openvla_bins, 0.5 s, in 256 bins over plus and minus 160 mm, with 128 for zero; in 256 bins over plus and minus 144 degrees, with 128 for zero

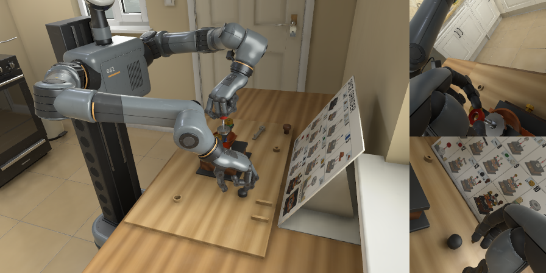R 81 131 803, 7 85 51, 99 -13 9, 39, tips 17 19 123, 26 75 124, 6 74 124, -13 40 66. L 55 -57 902, 6 85 52, 77 -37 51, 8, tips 18 -28 108, 25 -62 109, 6 -44 65, -13 -42 58. Base. Camera 610, -7 -85 -52

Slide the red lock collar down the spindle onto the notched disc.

128 128 128 128 128 128 103 128 128 128 128 128 128 128 128 128 128 128 128 126 130 132 129 126 132 15 128 128 128 128 128 128 128 128 129 128 128 128 128 128 128
